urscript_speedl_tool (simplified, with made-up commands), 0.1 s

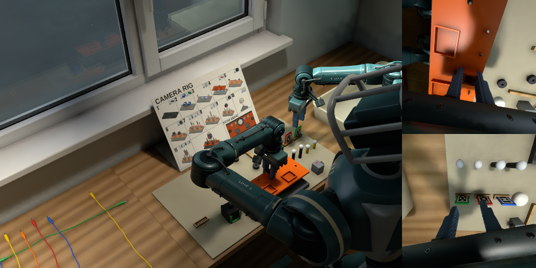R 323 1073 1293, 0 100 0, -61 0 -79, 41. L 180 1091 1036, 0 100 0, -61 0 79, 22. Base. Camera 1188, -3 65 76, 100 5 0

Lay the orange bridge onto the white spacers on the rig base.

right: speedl(in_tool([0.000, 0.000, 0.000, 0.00, 0.00, 0.00]), a=5)
right: rq_move(160)
left: speedl(in_tool([-0.003, 0.008, 0.028, 0.00, 0.00, 0.00]), a=5)
left: rq_move(225)
set_base([0.000, 0.000, 0.00])
